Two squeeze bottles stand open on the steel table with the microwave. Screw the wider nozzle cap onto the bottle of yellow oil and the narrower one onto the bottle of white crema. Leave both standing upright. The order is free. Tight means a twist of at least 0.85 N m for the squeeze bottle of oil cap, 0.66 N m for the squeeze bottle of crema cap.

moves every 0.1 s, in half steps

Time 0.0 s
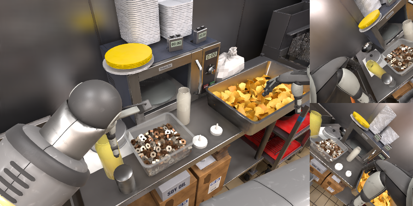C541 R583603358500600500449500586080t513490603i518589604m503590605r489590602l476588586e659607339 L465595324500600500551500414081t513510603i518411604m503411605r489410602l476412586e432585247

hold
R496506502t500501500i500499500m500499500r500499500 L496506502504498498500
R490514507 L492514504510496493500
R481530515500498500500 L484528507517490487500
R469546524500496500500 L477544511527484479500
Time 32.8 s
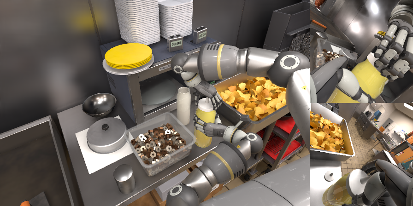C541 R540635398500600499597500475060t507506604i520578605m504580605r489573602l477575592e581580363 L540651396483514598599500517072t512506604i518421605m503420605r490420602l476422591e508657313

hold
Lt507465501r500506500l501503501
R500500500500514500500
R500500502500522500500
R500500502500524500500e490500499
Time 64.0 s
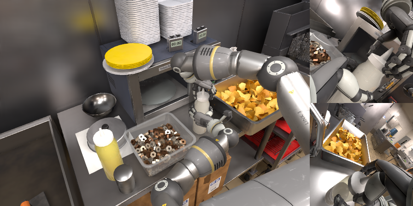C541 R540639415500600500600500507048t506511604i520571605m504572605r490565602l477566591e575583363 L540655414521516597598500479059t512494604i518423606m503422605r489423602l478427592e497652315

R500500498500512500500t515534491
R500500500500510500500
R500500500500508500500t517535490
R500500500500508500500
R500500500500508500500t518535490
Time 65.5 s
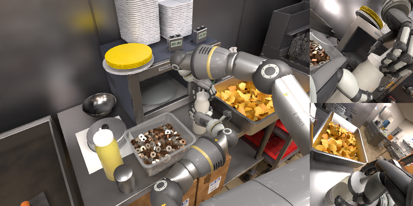C541 R540639415500600500600500492048t507511604i520571605m504571605r490565602l477566591e573586364 L540655415522515596597500478059t511494604i518423606m503423605r490423602l477426592e497652315

hold
Ri495477496m499488498
R502500500t513528494i496481497m499491498 Lt504472496i499512500m500508499r500505500
R502500500500504500500t506510500i498494500m500497500 Lt501490500i500504500m500503500r500502500l500501500
R502500500500500500500t501500500i501500500m501500500 Lt500501500i500499500m500499500r500499500l500499500
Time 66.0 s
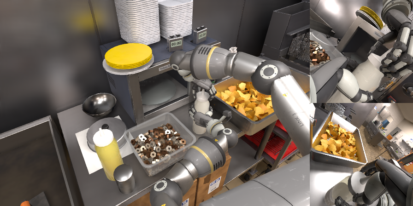C541 R540639415501600500600499491049t506510604i519571605m503571605r490565602l477566591e573586364 L540655414522515596598500478060t511495604i518423606m503423605r490423602l477426592e497652315

R500498500500496500500t501500500i501501500m501501500r500501500l500501500
R500496500500490500500t502500500i500501500m500501500r500502500l500502500 L500500498i500499500m500499500r500499500l500498500
R500484500500480502500t501500500i500501500m500501500e512478493 L500500496t500499500i500499500m500499500r500499500
R502468498500470502500t501498500i500503500m500503500r500504500l500504500e518466491 L498498492t500502500i500497501m500497500r500497500l500497499
R508448496500458500500t502494500i499506500m500506500r500508500l500508500e533456486 L495494480500502500500t500506500i500495500m500493500r500494500l499493497
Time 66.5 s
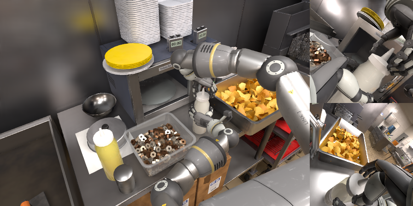C541 R540635415500600500600500506054t507507604i520574605m503573605r490568602l477569592e576582362 L540655414520515597598500480065t511498604i518420606m503420606r490421602l477425592e497652315

R518440495500450500500t504491500i498509500m500509500r500510500l500508499e551450483 L492492470500504500500t501512500i500493499m500491500r500493500l500493497
R536438492500442500500t504490500m500510500r500511500l501507498e583448480 L490486456500506500500t501511499i500494498m500492500r500491500l500494497
R555442485500438500500t503491500i499507500m500511500r500510500l500508497e609464486 L487482443500508500500t501508499r500495500l500494497
R561456483498442500500t502491499i499505499r500508500l499511495e615484486 L481480435500512500500i500497499r500497500l499494497
R557470487498452500500t501493499i499505499r500508500e606500491 L479480437500514500500e434518467
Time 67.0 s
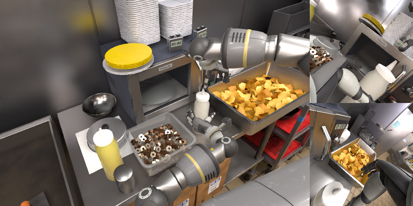C541 R551621412500600500583500556080t512493604i518587605m503589606r489584602l477582589e599571358 L537651401526516595596500473081t512511603i518414605m503410606r490410602l478418589e483654310

R540482490500468500500l499506497e576510494 L479480443500514500500t500499500l499495497e448528465
R524490493500482500500r500504500e544512500 L484482453500512500500i500498499l499495497e462534464
R510496497l500502499 L486486471502510500500e479528473
L493492484e489518483
L498496492500502500500e498510492
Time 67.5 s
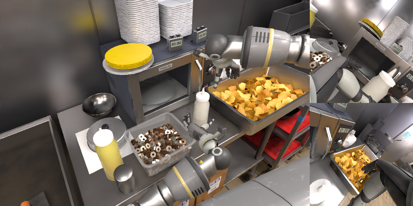C541 R557618411500600499573500569080t512489603i518589604m503589606r489590602l476588586e610573357 L533647390536515592593500464081t513510603i518414605m503410606r490410602l477415587e475661303

hold
hold
hold
hold
hold
